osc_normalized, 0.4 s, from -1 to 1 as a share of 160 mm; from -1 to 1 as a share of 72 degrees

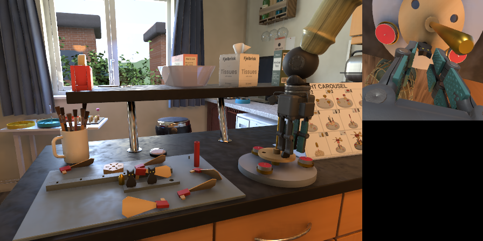R 413 -607 103, 0 0 -100, -69 -73 0, 29. Base. Camera 390 101 311, 47 -86 -21, -88 -48 0

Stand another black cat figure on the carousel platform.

[-0.001, 0.006, 0.031, 0.000, 0.000, 0.000, 0.47, 0.000, 0.000, 0.000]
